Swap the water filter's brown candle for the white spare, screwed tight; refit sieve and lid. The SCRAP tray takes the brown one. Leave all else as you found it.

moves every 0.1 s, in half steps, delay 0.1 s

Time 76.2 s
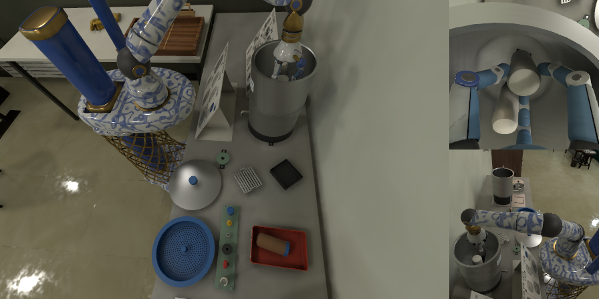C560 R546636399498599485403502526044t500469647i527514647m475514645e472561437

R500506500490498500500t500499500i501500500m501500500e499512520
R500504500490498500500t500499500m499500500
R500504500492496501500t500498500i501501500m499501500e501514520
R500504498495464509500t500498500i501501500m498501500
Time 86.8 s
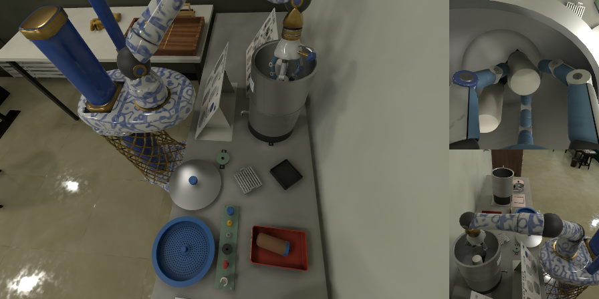C560 R546634398497597477401494488050t500467646i531513648m475519645e471561437

R500408498i502504499m494500501
R493404493500498500500i500503499m495500501
R485412480500494502500i499502500m497500501
R469436459501488504500
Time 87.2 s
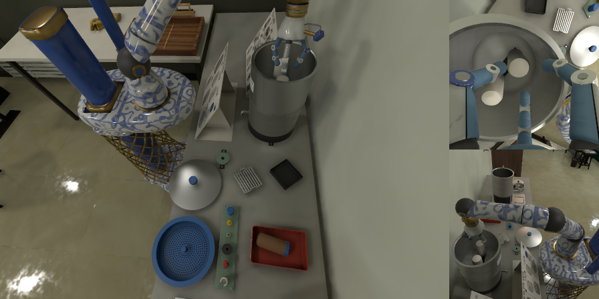C560 R546618398498597477401495488058t500463646i534517647m470519646e469556434

R453462435503480506500i499501500
R437482417503474506500
R427492405503470508500
R425498403503470508500
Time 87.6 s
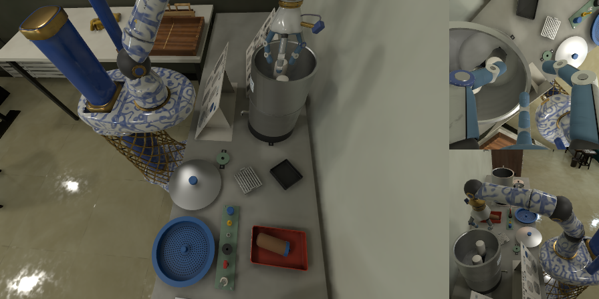C560 R536606384498598478404492473060t500462646i533519647m467519647e461547427

R426498401503470508500
R426498401503470506500
R425498401503468506500
R425498401503468506500
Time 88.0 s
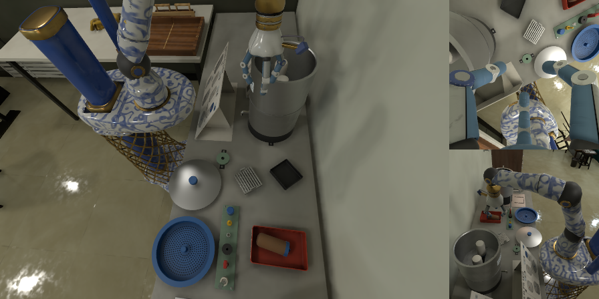C560 R519606362498598481414489451060t500462646i533519647m467519647e451539417

R426498401503470506500
R426498401503470506500
R426498401503468506500
R425498401503468506500
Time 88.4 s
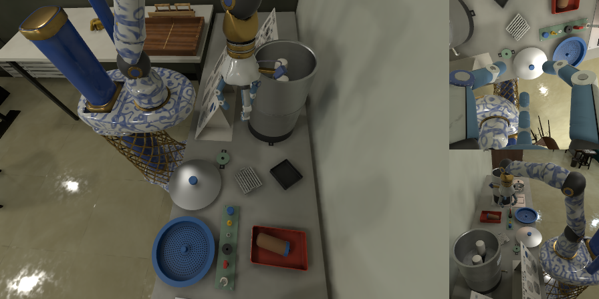C560 R504606343498599483426488433060t500462646i533519647m467519647e445535407

R427498403503470506500
R427498403503470506500
R425500401503468504500
R424504399503466504500
